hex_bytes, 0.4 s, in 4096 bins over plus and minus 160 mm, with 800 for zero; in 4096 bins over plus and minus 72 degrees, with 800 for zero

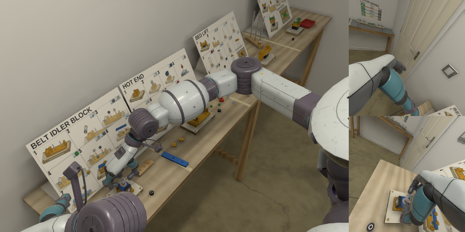R -189 944 718, 0 100 1, -83 1 -56, 22, tips 24 29 133, 25 87 135, 9 54 93. L -286 593 348, -42 61 67, 74 -19 64, 119, tips 21 14 152, 30 -130 154, 6 -130 154. Base. Camera 1017, 0 65 76, 100 0 0

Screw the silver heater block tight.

80A80F8028058044ADD17800800800800800800800800800800800800800800800000800800800800800800800800800800800800
